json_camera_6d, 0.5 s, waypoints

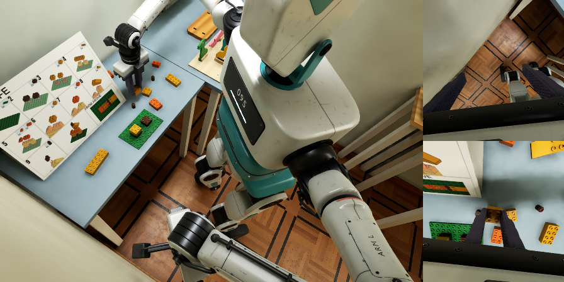R -304 -207 1046, -16 46 87, 57 -68 47, 30. L -70 270 637, -16 47 87, -33 -86 40, 128. Base. Camera 927, 16 -47 -87
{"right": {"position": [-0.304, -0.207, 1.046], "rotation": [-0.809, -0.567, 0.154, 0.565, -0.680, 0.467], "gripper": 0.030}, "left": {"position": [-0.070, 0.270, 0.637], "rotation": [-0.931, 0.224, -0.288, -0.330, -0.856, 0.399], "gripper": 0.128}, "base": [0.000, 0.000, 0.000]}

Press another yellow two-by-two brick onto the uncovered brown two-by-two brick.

{"right": {"position": [-0.257, -0.119, 0.997], "rotation": [-0.848, -0.516, 0.124, 0.507, -0.719, 0.475], "gripper": 0.020}, "left": {"position": [-0.070, 0.270, 0.637], "rotation": [-0.931, 0.224, -0.288, -0.329, -0.856, 0.399], "gripper": 0.128}, "base": [0.000, 0.000, 0.000]}
